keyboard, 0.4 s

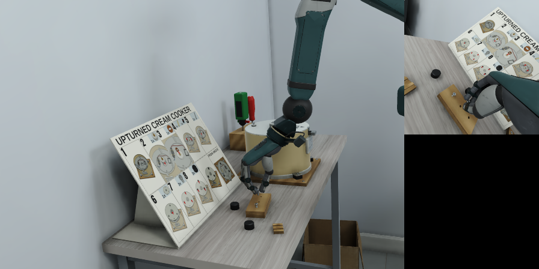R 111 440 1074, 0 100 0, -100 0 8, 3, tips 16 39 123, 24 57 125, 6 56 125. Base. Camera 499, -2 25 97, 100 10 0

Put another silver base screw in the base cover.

> r2 x2
